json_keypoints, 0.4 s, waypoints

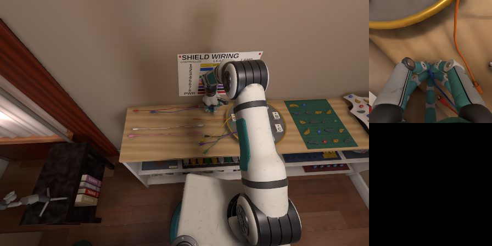R 666 124 30, 3 -21 -98, -13 97 -21, 14, tips 0 -17 145, 12 -4 143, 9 11 144, -8 11 144, -12 -4 143. Base. Camera 12 200 864, 52 9 -85, 16 -99 0
{"arm": {"points": [662.4, 148.9, 147.5, 667.8, 108.0, 33.5, 663.5, 140.6, 26.6], "thumb": [0.0, -16.5, 144.5], "index": [12.4, -4.1, 143.4], "middle": [8.6, 11.0, 143.8], "ring": [-8.4, 11.2, 143.8], "little": [-12.4, -4.0, 143.2]}, "base": [0.0, 0.0, 0.000]}

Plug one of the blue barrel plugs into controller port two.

{"arm": {"points": [661.6, 149.1, 188.0, 666.0, 114.8, 72.7, 663.5, 134.2, 68.6], "thumb": [0.0, -10.3, 142.4], "index": [5.1, -1.5, 140.0], "middle": [2.7, 3.9, 140.2], "ring": [-3.0, 4.1, 140.0], "little": [-5.2, -1.5, 139.8]}, "base": [-0.1, 0.1, 0.000]}
